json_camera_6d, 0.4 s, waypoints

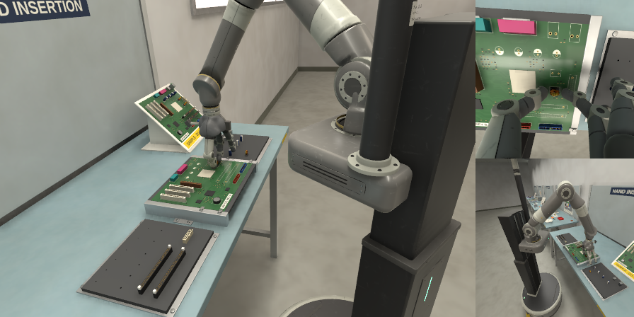R -79 4 1138, 5 90 44, 31 -44 85, 25, tips 0 -25 176, 30 108 170, 0 23 178, -30 104 171. Base. Camera 575, -6 -89 -45
{"arm": {"position": [-0.079, 0.004, 1.138], "rotation": [-0.950, -0.090, 0.299, 0.308, -0.436, 0.846], "gripper": 0.025, "thumb": [0.000, -0.025, 0.176], "index": [0.030, 0.108, 0.170], "middle": [0.000, 0.023, 0.178], "ring": [-0.030, 0.104, 0.171]}, "base": [0.000, 0.000, 0.000]}

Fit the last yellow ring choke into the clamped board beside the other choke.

{"arm": {"position": [-0.071, -0.026, 1.135], "rotation": [-0.950, -0.090, 0.299, 0.307, -0.436, 0.846], "gripper": 0.026, "thumb": [0.000, -0.026, 0.176], "index": [0.030, 0.124, 0.158], "middle": [0.000, 0.024, 0.178], "ring": [-0.030, 0.124, 0.157]}, "base": [0.000, 0.000, 0.000]}
